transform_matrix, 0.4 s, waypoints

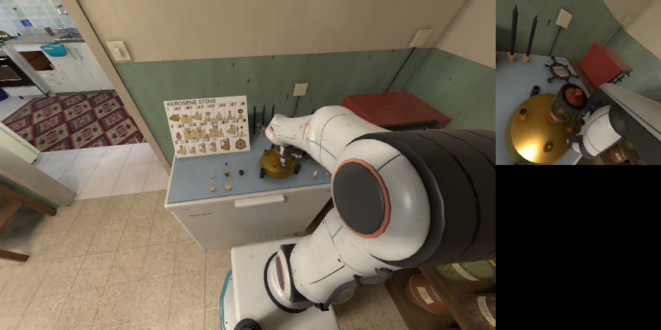R 508 -124 119, -1 0 -100, 53 -85 0, 21, tips 23 37 177, 21 95 179, 10 63 99, -14 59 88, -31 58 80. Base. Head -8 50. Camera 17 145 708, 64 -9 -77, -14 -99 0
matrix: 0.850 0.526 -0.006 0.508 0.526 -0.850 -0.002 -0.124 -0.007 -0.001 -1.000 0.119; gripper: 0.021; thumb: 0.023 0.037 0.177; index: 0.021 0.095 0.179; middle: 0.010 0.063 0.099; ring: -0.014 0.059 0.088; little: -0.031 0.058 0.080
base: 0.000 0.000 0.000
head: -0.141 0.872

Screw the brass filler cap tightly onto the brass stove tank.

matrix: 0.850 0.526 -0.007 0.509 0.526 -0.850 -0.002 -0.124 -0.007 -0.002 -1.000 0.119; gripper: 0.006; thumb: -0.001 0.048 0.176; index: 0.044 0.084 0.179; middle: 0.010 0.063 0.098; little: -0.030 0.058 0.080
